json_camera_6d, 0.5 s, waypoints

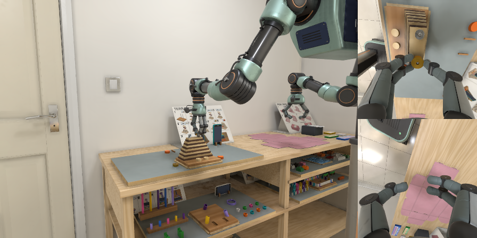R 686 0 1234, 2 99 10, -76 -5 64, 35, tips 0 -26 130, 12 26 131, -12 25 131. L 98 69 1042, 1 99 10, -49 -8 87, 18, tips 0 20 145, 12 -15 147, -12 -14 146. Base. Camera 326, -2 -99 -10
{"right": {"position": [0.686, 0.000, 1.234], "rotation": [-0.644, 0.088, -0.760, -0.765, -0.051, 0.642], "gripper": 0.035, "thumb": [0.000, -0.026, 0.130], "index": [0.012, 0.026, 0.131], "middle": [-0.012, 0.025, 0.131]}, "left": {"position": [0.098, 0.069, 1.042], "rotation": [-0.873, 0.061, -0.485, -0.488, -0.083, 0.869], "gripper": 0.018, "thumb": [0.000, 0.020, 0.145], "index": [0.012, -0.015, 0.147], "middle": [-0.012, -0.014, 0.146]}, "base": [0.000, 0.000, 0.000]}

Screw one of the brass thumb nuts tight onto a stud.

{"right": {"position": [0.686, -0.001, 1.234], "rotation": [-0.644, 0.087, -0.760, -0.765, -0.052, 0.642], "gripper": 0.035, "thumb": [0.000, -0.026, 0.130], "index": [0.012, 0.025, 0.131], "middle": [-0.012, 0.025, 0.131]}, "left": {"position": [0.098, 0.067, 1.042], "rotation": [-0.421, 0.095, -0.902, -0.907, -0.028, 0.420], "gripper": 0.028, "thumb": [0.000, 0.026, 0.146], "index": [0.012, -0.021, 0.147], "middle": [-0.012, -0.019, 0.146]}, "base": [0.000, 0.000, 0.000]}
